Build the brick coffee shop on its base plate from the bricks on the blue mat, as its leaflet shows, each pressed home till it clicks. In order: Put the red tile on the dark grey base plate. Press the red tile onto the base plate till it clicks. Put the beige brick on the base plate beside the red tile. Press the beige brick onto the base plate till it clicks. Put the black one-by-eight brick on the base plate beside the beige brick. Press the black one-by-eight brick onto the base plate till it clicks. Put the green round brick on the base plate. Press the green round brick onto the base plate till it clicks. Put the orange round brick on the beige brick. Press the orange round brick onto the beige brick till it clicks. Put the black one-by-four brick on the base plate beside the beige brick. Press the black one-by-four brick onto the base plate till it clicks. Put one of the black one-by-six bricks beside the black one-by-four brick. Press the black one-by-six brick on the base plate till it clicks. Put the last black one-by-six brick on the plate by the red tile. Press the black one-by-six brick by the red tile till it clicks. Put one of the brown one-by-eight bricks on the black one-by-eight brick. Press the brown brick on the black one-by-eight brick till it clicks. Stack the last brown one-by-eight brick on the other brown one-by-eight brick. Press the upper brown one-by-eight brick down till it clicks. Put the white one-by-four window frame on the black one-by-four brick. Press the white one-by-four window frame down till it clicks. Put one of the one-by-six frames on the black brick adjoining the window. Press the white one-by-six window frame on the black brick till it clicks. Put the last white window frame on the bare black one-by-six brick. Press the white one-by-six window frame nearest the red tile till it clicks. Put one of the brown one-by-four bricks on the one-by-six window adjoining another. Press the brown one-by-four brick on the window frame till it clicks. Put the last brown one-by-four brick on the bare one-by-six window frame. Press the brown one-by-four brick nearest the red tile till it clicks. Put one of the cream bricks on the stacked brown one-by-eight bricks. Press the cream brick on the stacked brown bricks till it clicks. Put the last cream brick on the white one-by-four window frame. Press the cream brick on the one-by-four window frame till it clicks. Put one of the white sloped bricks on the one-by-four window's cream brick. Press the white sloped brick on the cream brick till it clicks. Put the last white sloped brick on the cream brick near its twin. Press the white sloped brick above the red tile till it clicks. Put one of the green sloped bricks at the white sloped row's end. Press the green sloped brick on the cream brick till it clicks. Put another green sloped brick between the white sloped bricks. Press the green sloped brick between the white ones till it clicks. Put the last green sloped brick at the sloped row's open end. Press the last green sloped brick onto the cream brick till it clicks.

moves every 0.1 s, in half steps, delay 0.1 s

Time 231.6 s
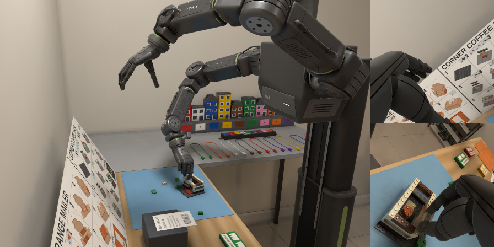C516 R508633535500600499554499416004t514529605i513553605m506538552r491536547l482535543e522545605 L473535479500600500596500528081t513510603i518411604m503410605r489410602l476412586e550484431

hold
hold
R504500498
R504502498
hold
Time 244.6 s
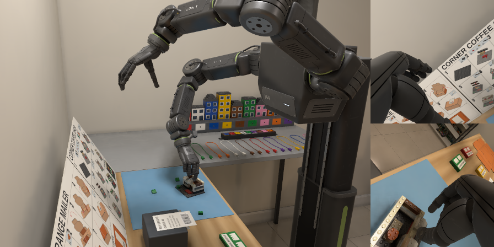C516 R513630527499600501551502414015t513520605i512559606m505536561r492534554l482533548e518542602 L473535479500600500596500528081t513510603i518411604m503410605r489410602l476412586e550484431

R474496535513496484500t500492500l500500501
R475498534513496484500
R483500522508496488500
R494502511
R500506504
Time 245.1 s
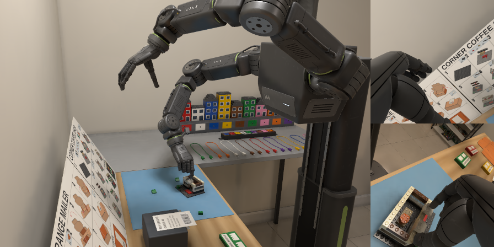C516 R509630534508599508553503415027t512512605i512567606m505536562r492534555l482533550e518542601 L473535479500600500596500528081t513510603i518411604m503410605r489410602l476412586e550484431

R503512501
R503516501
R502518499
R503518501
Ri500502500e493502488
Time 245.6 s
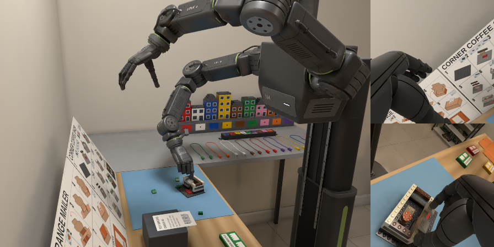C516 R509631534509599508553502415027t512512605i512566605m505536562r492534555l482533550e518543601 L474535479500600500596500528081t513510603i518411604m503410605r489410602l476412586e550484431

R501512502
R501504502
R501494502i500503501
R503486501i500503501
R504484498i500503501
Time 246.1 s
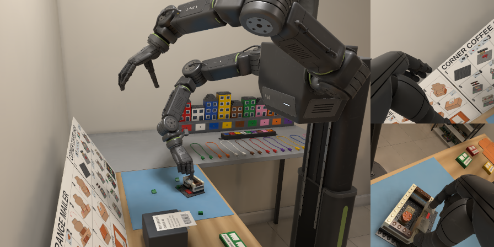C516 R509631534509599508553502415028t512511605i513568605m505536562r492534555l482533550e518542600 L473536479500600500596500528081t513510603i518411604m503410605r489410602l476412586e549484431

R504486498i500501501
Ri500499500
hold
hold
Ri500499500
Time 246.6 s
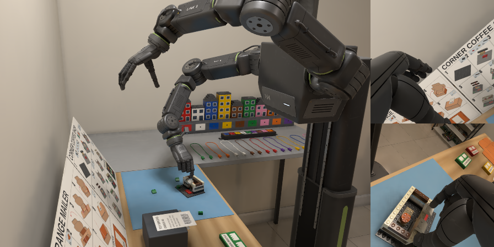C516 R509629534509599508553503415028t512511605i513568606m505536562r492534555l482533550e518541601 L474535479500600500596500528081t513510603i518411604m503410605r489410602l476412586e550484431

hold
Rt500498500i500503500
Rt500491501i500510501
Rt500484500i500517499
Rt500481499i500518498
Rt500486498
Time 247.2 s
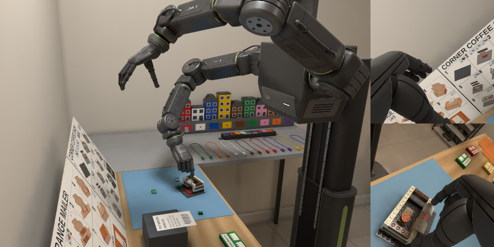C516 R509630534509599509553503415041t512503605i513577606m505536562r492534555l482533550e518541601 L473535479500600500596500528081t513510603i518411604m503410605r489410602l476412586e550484431

hold
hold
hold
R496486510499508503500t500503501i500498501
R485474526498516505500t500508501i500492501
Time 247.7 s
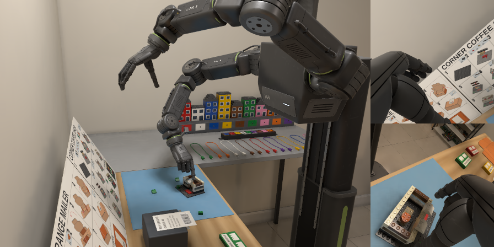C516 R509630534509599509553503415061t512490603i513589604m505536562r492534555l482533550e518541601 L473535479500600500596500528081t513510603i518411604m503410605r489410602l476412586e550484431

R471472549495526509500t500511497i500489496
R462484564492534512500t500513492i500489493
R457510573490538513500t500511488i500489487
R458534570492538512500t501510489i501490490
R469552555495528509500t501511493i501490494
